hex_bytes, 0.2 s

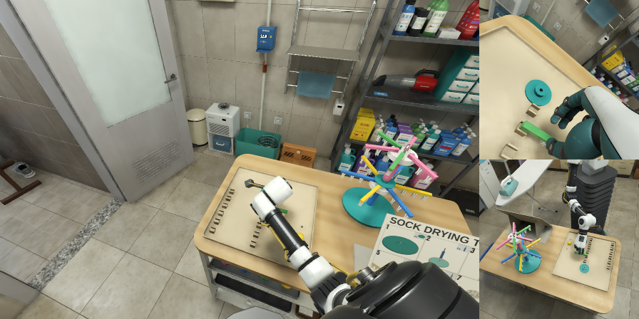R 140 704 524, 0 100 0, 33 0 94, 20, tips 15 29 124, 23 64 126, 6 65 125, -10 40 66, -21 39 59. Base. Head -30 42. Camera 790, 0 67 74, 100 0 0

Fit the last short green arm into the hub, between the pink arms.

7FF7FD827800800800CA1800800800800800800800800800800800800800800800800800800800800
